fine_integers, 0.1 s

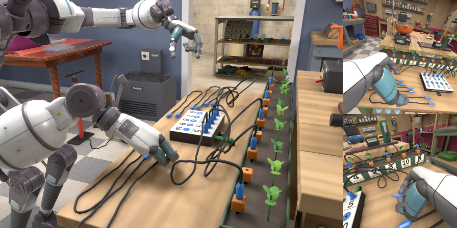R 827 -232 22, 36 54 -77, 84 -55 0, 0, tips 24 42 133, 28 69 136, 9 54 80. L 692 286 192, 18 -62 -76, -96 -28 0, 50, tips 21 -9 153, 21 -106 154, 8 -54 93. Base. Camera 1084 -857 409, -35 86 -37, 93 37 0
82664,-23191,2197,-23605,-12769,-8623,0,2403,4198,13317,2763,6856,13551,878,5410,8047,69180,28645,19204,20926,-15668,7691,5028,2133,-942,15345,2125,-10600,15437,817,-5421,9288,0,0,0

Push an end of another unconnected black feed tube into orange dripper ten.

82662,-23191,2897,-23602,-12770,-8611,0,2450,4702,13095,2857,6348,13322,878,5506,7877,69176,28642,19196,20925,-15667,7690,4977,2188,-960,15318,2128,-10606,15439,814,-5373,9250,6,-4,-3
